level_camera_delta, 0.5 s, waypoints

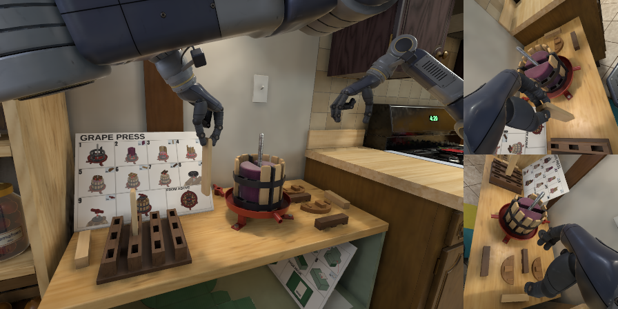R 386 40 719, 0 100 0, -99 0 13, 69, tips 15 4 124, 24 89 126, 6 88 125, -10 40 66, -21 39 59. L -57 95 543, -1 100 0, -74 -1 -67, 7, tips 15 -35 124, 25 -56 126, 6 -58 125, -10 -42 56, -22 -42 51. Base. Camera 383, 1 23 97, 100 -4 0

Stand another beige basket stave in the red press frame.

R501500500t500500500i500500500m500500500r500500500l500500500 L629431596501450499493t502481493i497510497m500507496r500500500l500500500 B500500500
